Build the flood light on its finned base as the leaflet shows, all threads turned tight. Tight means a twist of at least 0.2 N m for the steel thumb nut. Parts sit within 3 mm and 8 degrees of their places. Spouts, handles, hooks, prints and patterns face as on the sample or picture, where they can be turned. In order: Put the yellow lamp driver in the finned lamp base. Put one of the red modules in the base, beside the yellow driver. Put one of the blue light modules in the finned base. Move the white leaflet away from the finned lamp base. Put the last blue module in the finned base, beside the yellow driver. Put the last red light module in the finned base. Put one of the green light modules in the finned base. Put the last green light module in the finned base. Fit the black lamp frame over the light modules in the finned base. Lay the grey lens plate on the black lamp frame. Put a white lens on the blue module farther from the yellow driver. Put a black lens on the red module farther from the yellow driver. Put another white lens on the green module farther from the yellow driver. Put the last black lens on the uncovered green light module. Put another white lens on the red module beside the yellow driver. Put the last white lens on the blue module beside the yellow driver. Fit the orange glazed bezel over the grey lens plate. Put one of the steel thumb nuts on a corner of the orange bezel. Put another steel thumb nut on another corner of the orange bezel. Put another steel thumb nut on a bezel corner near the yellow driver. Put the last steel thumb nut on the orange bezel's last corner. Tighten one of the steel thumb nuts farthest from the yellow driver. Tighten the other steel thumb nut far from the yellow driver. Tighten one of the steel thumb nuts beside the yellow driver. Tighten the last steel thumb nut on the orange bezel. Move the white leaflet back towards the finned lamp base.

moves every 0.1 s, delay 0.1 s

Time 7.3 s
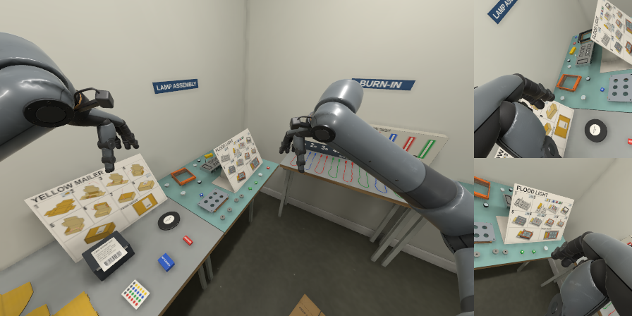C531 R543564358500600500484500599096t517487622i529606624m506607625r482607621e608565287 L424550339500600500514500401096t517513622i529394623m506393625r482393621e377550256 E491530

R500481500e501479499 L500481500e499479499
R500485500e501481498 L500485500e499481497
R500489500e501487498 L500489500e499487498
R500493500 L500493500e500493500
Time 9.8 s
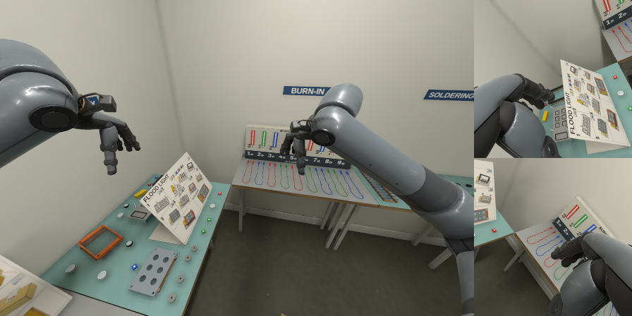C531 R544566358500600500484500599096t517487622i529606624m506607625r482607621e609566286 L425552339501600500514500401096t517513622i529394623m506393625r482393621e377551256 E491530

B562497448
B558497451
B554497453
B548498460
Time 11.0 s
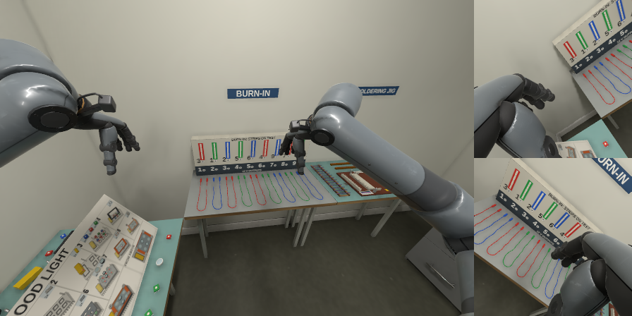C531 R543566358499600500484500599096t517487622i529606623m506607625r482607621e609566286 L424552339500600500514500401096t517513622i529394623m506393625r482393621e376551255 E491530

R501501502 B526499499
B536499502
B545500505
B552500505
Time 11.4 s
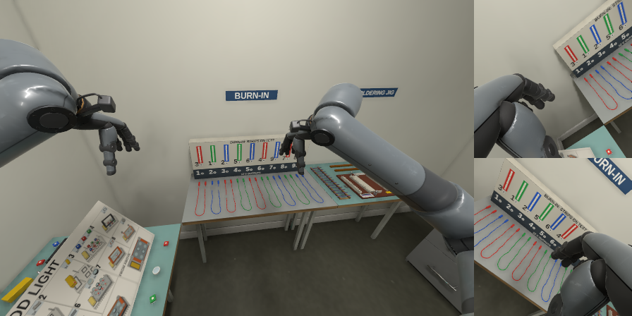C530 R543566359499600501484499599096t517487622i529606623m506607625r482607621e608567288 L424551339500600500514500401096t517513622i529394623m506393625r482393621e376551257 E491530

B557500505
B562501507
B563501506
B563501504
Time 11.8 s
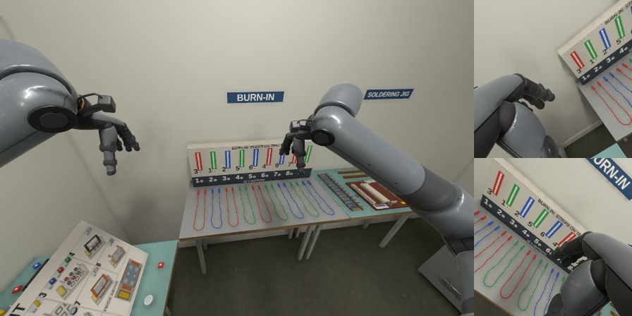C531 R543566359499600500484500599096t517487622i529606623m506607625r482607621e609566287 L424552339500600500514500401096t517513622i529394623m506393625r482393621e376551257 E491530

B561501502
B557501501
B552501500
B545501500
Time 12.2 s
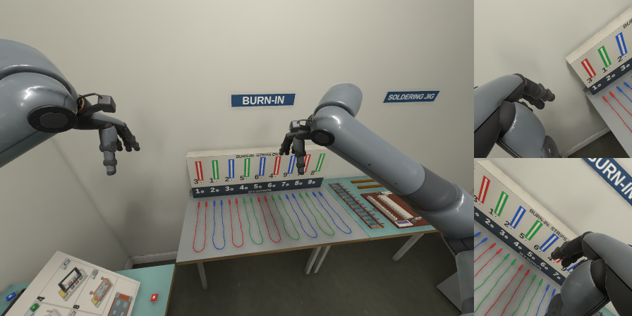C531 R544566358500600500484500599096t517487622i529606623m506607625r482607621e609566286 L424552339501600500514499401096t517513622i529394623m506393625r482393621e376551255 E491530

B538501501
B529501500
B518501498
B507501498
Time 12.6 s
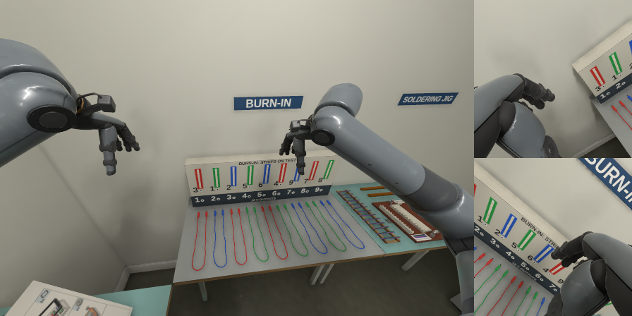C531 R544566358500600500484500599096t517487622i529606623m506607625r482607621e609566286 L424552339500600500514499401096t517513622i529394623m506393625r482393621e376551255 E491530

B502501500
B502501507
B503501516
B505501524
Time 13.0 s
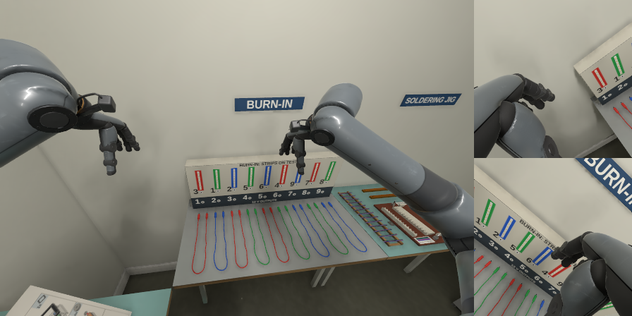C531 R543566358499600500484500599096t517487622i529606623m506607625r482607621e609566287 L424552339500600500514500401096t517513622i529394623m506393625r482393621e376551256 E491530

R497501502 L497501502 B507501531
B509501537
R498500501 B510501543
L499500499 B511501548
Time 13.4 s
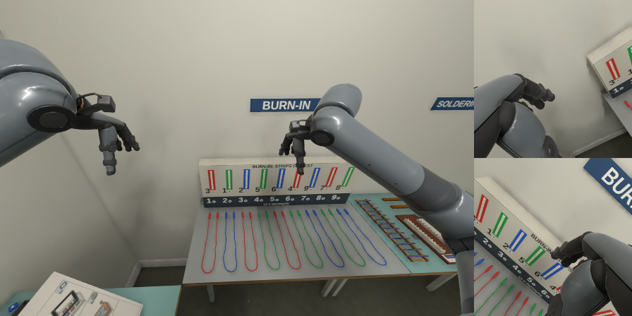C531 R543566358499600500484500599096t517487622i529606623m506607625r482607621e609566287 L424552339500600500514500401096t517513622i529394623m506393625r482393621e376551256 E491530

B512501553
L499500499 B513501558
R498500500 B514502563
L499500500 B515502568
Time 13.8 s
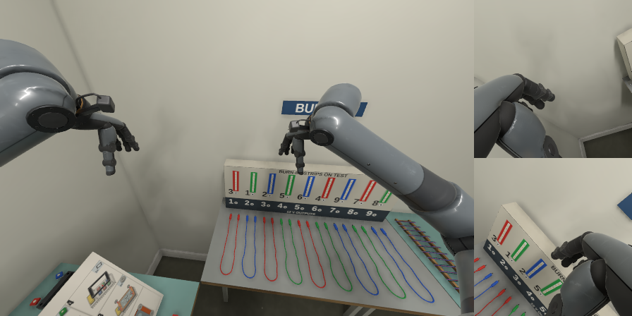C531 R543566359499600500484500599096t517487622i529606623m506607625r482607621e608566287 L424552339500600500514500401096t517513622i529394623m506393625r482393621e376551256 E491530

B517502571
B517502573
B518502576
B518502579
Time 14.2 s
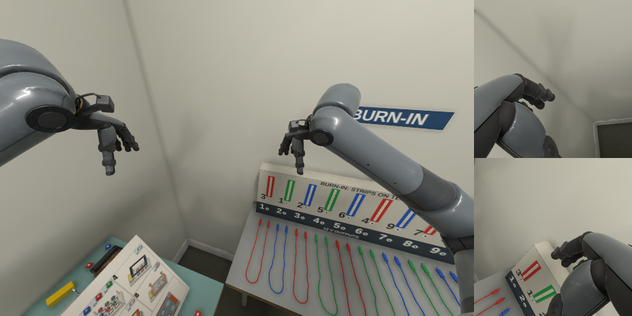C531 R543566358500600500484500599096t517487622i529606623m506607625r482607621e608566287 L424552339500600500514500401096t517513622i529394623m506393625r482393621e376551255 E491530

L499500499 B518502580
B518502581
B519502583
B519502582
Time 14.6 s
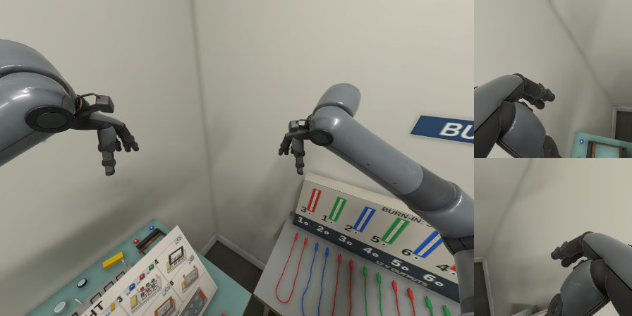C531 R543566358499600500484500599096t517487622i529606623m506607625r482607621e608566287 L424552339500600500514500401096t517513622i529394623m506393625r482393621e376551255 E491530

B518502581
B517502580
B517503578
B517503577
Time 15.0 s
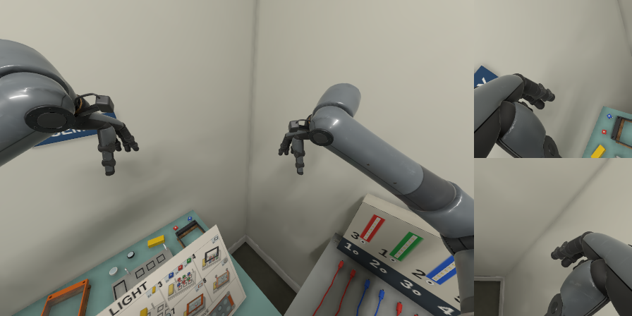C531 R543566358500600500484500599096t517487622i529606623m506607625r482607621e608566287 L424552339501600500514500401096t517513622i529394623m506393625r482393621e376551255 E491530

B516502572
B515502567
B515502564
B514502561
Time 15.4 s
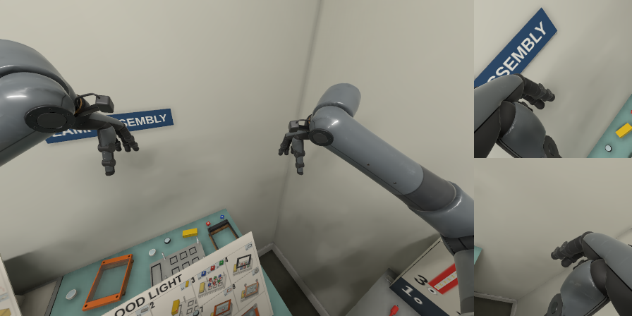C531 R543566358500600500484500599096t517487622i529606623m506607625r482607621e609566287 L424552339501600500514500401096t517513622i529394623m506393625r482393621e376551255 E491530

B512502556
B511502550
L501499499 B510502545
B508502538
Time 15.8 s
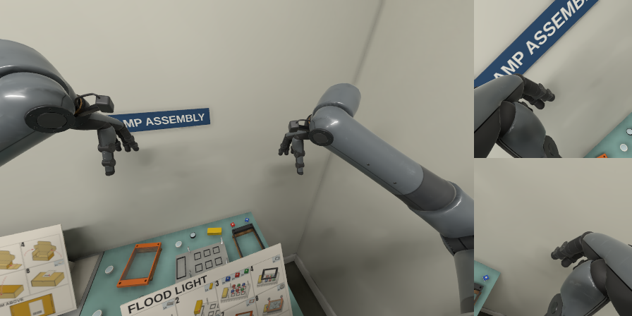C531 R543566358500600500484500599096t517487622i529606623m506607625r482607621e609566287 L424552339501600500514500401096t517513622i529394623m506393625r482393621e376551255 E491530

R502500500 B506502531
B505502526
L502499500 B504502521
R501499499 B502502514
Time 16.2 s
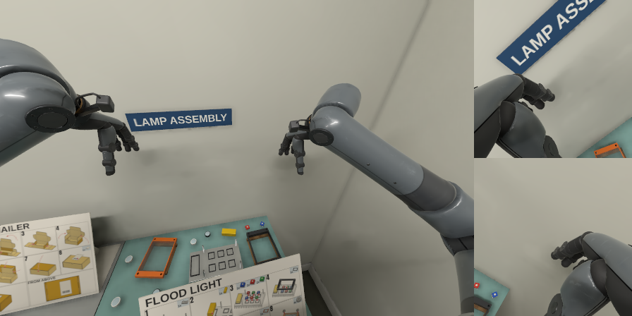C531 R543566359500600500484500599096t517487622i529606623m506607625r482607621e609566287 L424552339501600500514500401096t517513622i529394623m506393625r482393621e376551255 E491530

R501500499 L501500500 B501502507
hold
hold
hold
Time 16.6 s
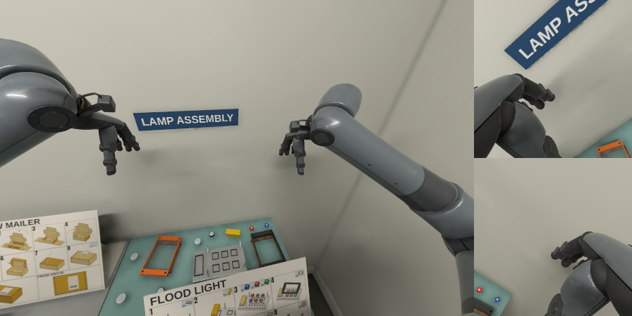C531 R543566358500600500484500599096t517487622i529606623m506607625r482607621e609566287 L424552339501600500514500401096t517513622i529394623m506393625r482393621e376551256 E491530

hold
hold
hold
L500500500
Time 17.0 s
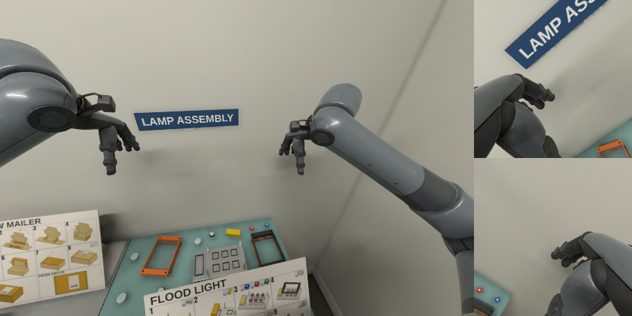C531 R543566358500600500484500599096t517487622i529606623m506607625r482607621e609566287 L424552339500600500514500401096t517513622i529394623m506393625r482393621e376551256 E491530

hold
hold
B500500500 E502505
E507527
E516558
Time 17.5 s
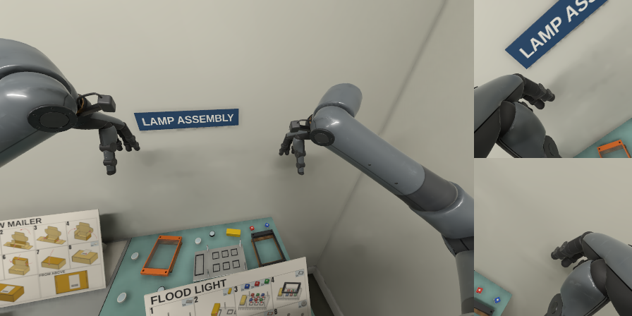C531 R544566358500600500484500599096t517487622i529606623m506607625r482607621e609566287 L424552339500600500514500401096t517513622i529394623m506393625r482393621e376551256 E491531

E524587
E528601
E527595
E519568
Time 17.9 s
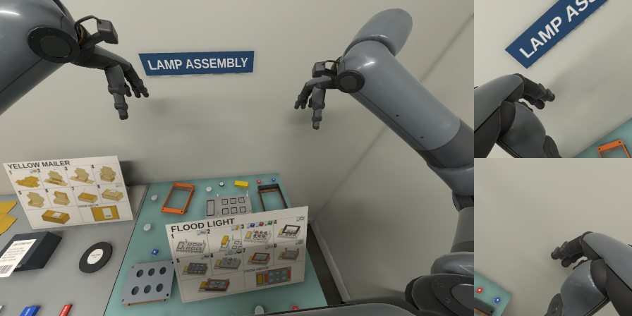C549 R554559357500600500493500600096t517487622i529606623m506607625r482607621e614559281 L434545348500600500506500400096t517513622i529394623m506393625r482393621e379544269 E496548

hold
hold
hold
hold
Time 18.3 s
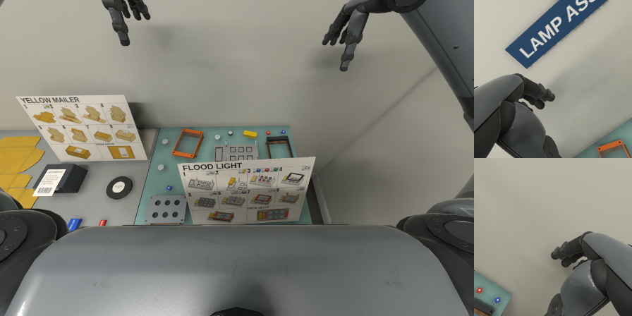C562 R562555357500600500499500600096t517487622i529606623m506607625r482607621e617555277 L442540356500600500500500400096t517513622i529394623m506393625r482393621e382540280 E500562

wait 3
Lm500502500
Lm500519499r501511502
Lm500544486r504542495
Li500501500m500556464r505563468
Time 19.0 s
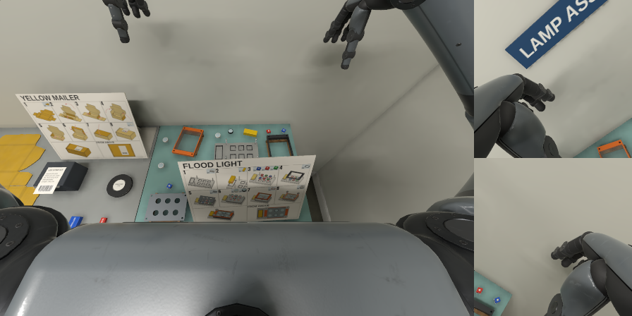C562 R562555358500600500499500600096t517487622i529606623m506607625r482607621e617555277 L442540356500600500499500400096t517513622i529394623m506404624r483399622e382540281 E500562

Lm500543457r504553450
Lm500520468r501526455
hold
Lm500502493r500502492
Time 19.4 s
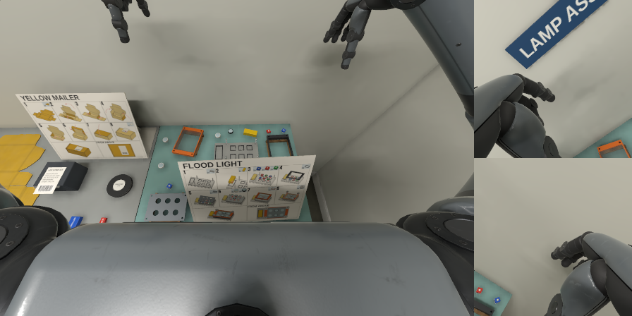C562 R562555358500600500499500600096t517487622i529606623m506607625r482607621e617555277 L442540356500600500499500400071t517513622i529395624m506456581r487460574e382540281 E500562

Lm500500495r500500495
Lm500500496r500499496
Rr501490501
Rr504458495
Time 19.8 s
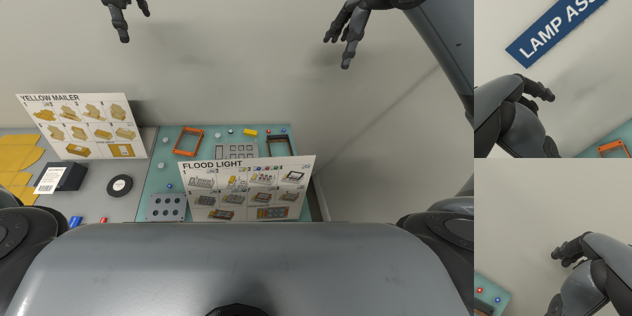C562 R562555358500600500499500600096t517487622i529606623m506607625r482607621e617555277 L442540356500600500499500400071t517513622i529395624m506456575r487460567e382540281 E500562

Rr505436468
Rr504447448
Rr501474453
hold
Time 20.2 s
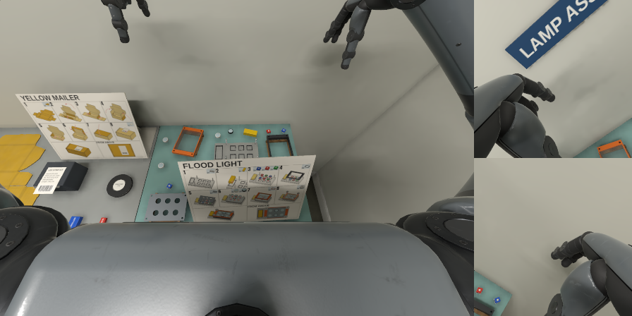C562 R562555358500600500499500600096t517487622i529606623m506607625r487541582e617555277 L442540356500600500499500400071t517513622i529395624m506456575r487460567e382540281 E500562

Rr500500492
Rr500500497 Li500501501
R496505501t500506502i499494501m500494500 L499507496500504500500t500494502i499511502
R490514504501501500500t500511502i499489501m500488500 L497518490500511500500t500489502i498517502
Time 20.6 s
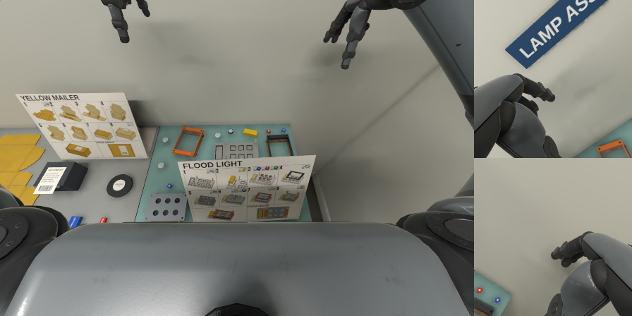C562 R562555358500600500499500600096t517487622i529606624m506607625r487540567e617555277 L442540356500600500499500400071t517513622i529395624m506456575r487460567e382540281 E500562

R482523507502503499500t500512502i499489501m500488500 L494531482500517500500t500488501
R474531508502504499500t500512500i499488500m500488500 L492541476500522500500t500488500i499510499
R471535509503504499500t500510500i499488500m500488500 L491547473500525500500t500490499i499509499
R471536510503503499500t500509500i499489500m500488500e494510507 L491548472499524500500t500488500i499510500e488524456
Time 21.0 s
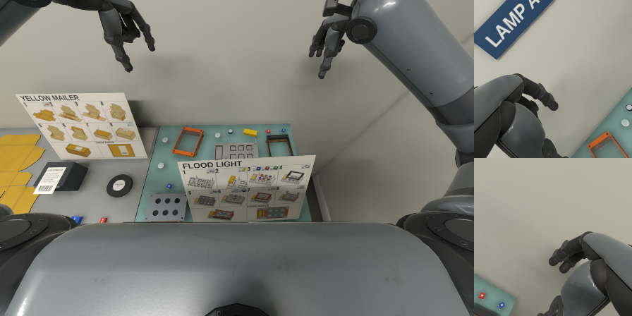C562 R554566361501600502503498600074t517502624i528591625m506592625r487540567e614559280 L439555347500600501471501404047t517498624i527414625m506456575r487460567e375544267 E500562

R473537511503503500500t500511500i499489500m500488500e486517512 L492549473499522500500t500487500i499512500e493535463
R474537511503504500500t500510500i499490500m500488500 L493549474499520500500t500488500i499511500
R473537511503504500500t500509500i500495500m500495500 L492549473499519500500t500490500i500505500
R472536511503504499500t500502500i500499500 L491549472499518500500t500492500i500504500
